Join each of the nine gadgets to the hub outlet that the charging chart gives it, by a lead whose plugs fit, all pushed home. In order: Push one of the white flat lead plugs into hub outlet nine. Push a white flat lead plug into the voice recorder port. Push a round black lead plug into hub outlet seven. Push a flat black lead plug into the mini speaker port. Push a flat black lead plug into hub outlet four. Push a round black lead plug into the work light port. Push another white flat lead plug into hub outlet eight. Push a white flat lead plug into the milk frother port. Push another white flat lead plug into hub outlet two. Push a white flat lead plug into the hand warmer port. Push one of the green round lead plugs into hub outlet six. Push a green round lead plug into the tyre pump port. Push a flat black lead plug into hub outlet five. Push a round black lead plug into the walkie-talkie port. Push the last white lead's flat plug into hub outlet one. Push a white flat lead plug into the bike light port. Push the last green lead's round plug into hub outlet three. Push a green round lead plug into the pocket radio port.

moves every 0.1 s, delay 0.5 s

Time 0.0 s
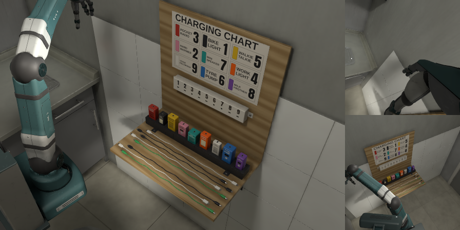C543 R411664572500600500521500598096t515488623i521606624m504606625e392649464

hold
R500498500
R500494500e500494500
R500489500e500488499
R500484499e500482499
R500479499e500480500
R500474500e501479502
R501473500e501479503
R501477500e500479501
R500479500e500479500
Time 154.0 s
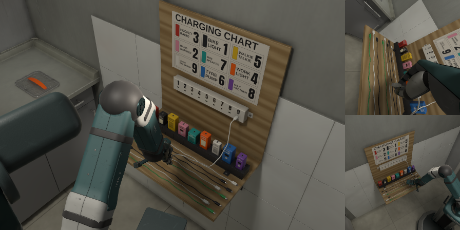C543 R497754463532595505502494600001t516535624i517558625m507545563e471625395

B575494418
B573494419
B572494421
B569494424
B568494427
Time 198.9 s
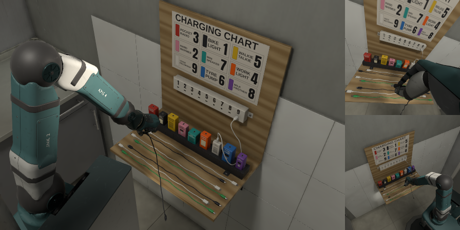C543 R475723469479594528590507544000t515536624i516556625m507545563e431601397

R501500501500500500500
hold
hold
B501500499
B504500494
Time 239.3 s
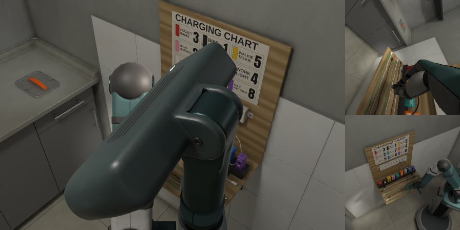C543 R480749463536591520456497590002t516533625i518555627m506545563e477616400

B565495418
R501500500 B567495417
B568495417
B569494414
B569494413
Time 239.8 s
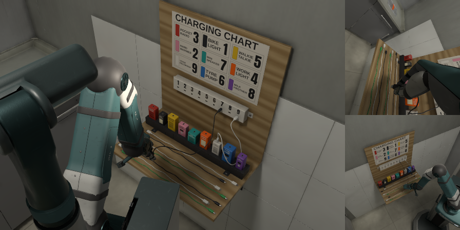C543 R480749466540591510482497598002t516533625i518555627m506545563e462616406

B569494415
B568494416
Ri502481492 B567494417
B566494419
B565495421
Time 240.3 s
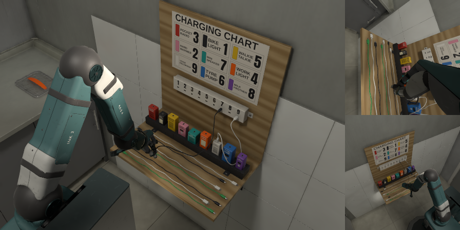C543 R483749468541591497514497599002t516533625i518555627m506545563e446616417

B563495423
B560495425
B558495429
B554496434
B551496438
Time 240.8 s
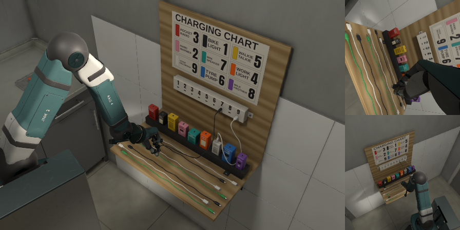C543 R486749470538591484544497590002t516533625i519555627m506545563e435616434

R500500500 B548496442
B544497448
B539497454
B535498459
B531498466
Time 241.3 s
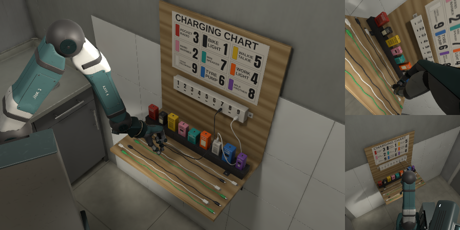C543 R488749472532591474567498574002t516533625i519555627m506545563e430616450

R500500500 B526499473
R500500500 B520499479
B515499484
R500500500 B511499489
B506499494
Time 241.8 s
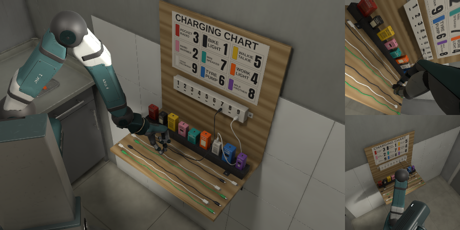C543 R491749472526591469580498560002t516533625i519555627m506545563e429616463

Rt504518495i501480492
hold
hold
Rt501518494i503482493
hold
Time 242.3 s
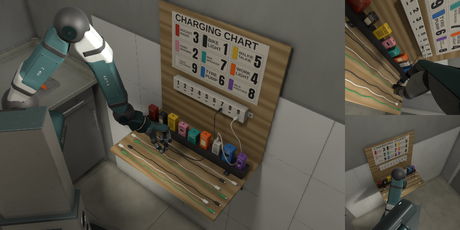C543 R492749473524591467584497554002t516533625i519555627m506545563e429616469

hold
Rt499518494
hold
hold
hold
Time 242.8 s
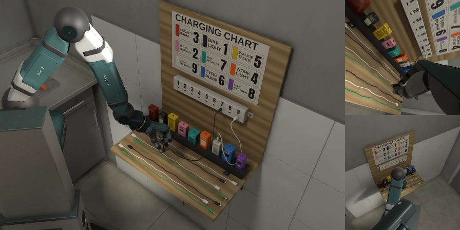C543 R492749473524591467584497554002t519533626i516554626m506545563e429616469

Rt498518494i503481492
hold
hold
Rt505518495i493481492
Rt506516495i491489495
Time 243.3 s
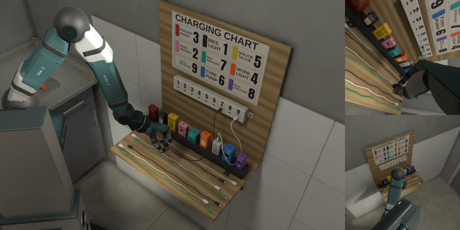C543 R492749473524591467584497554002t519533626i516554626m506545563e429616469

hold
Rt509518495i500483493
R501500501i503481492
R505499507499498500500t508520494i502480492
R510499514498495499500
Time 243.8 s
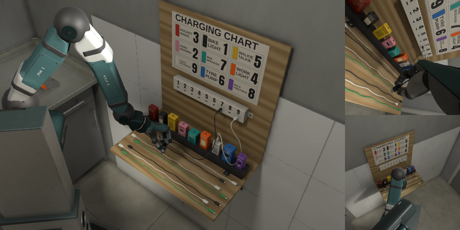C543 R492749473524591467584497554000t508537624i523553626m506545563e429616469

R517498522498493498500
R522498528497491498500
R524498532497490498500
R524498533497490498500
R524498533497490498500
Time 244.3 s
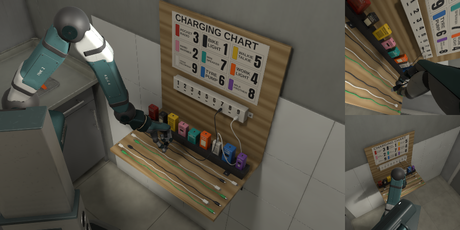C543 R493749475525591467583498556000t507537624i520554627m506545563e429617470

R524497533497491497500
R524497534498491497500
R524498533497491497500
R524498533497492497500
R522500531498493497500
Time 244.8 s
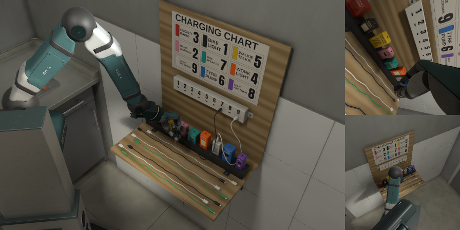C543 R505748489534588467572499569000t507536624i516555627m506545563e432620476

R515508523499495498500
R508517513499497499500
R503517506
R500513502
R499507501
